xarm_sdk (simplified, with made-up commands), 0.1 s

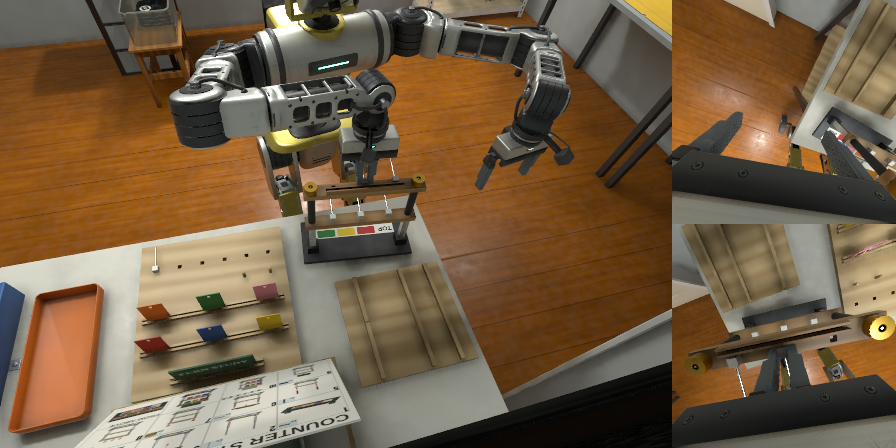R 349 -23 270, 9 -2 -100, -26 -96 0, 13. L 444 278 253, 0 0 -100, 0 -100 0, 110. Base. Camera 824 -310 898, -51 24 -83, 39 92 3
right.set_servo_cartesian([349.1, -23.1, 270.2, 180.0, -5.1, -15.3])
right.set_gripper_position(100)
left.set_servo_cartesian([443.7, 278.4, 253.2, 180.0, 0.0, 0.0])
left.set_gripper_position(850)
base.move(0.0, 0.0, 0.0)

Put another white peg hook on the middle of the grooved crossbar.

right.set_servo_cartesian([348.8, -23.0, 270.2, 180.0, -5.1, -15.3])
right.set_gripper_position(0)
